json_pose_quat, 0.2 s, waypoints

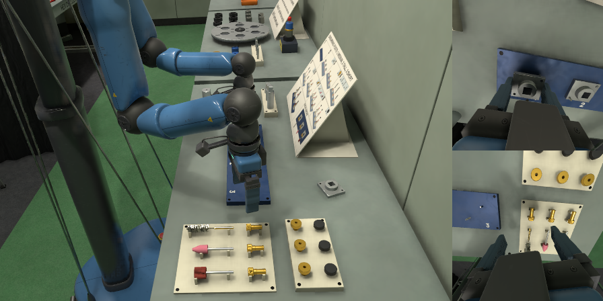R 309 -455 131, 0 0 -100, 0 -100 0, 94. L 431 -48 45, 0 -1 -100, -26 -96 1, 60. Base. Camera 131 -1085 707, 18 80 -57, 97 -25 -5
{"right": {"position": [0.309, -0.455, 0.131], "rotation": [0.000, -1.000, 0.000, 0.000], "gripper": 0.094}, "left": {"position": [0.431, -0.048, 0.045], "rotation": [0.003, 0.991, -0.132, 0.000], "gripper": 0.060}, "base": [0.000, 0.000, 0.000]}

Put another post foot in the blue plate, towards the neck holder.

{"left": {"position": [0.431, -0.049, 0.037], "gripper": 0.050}}
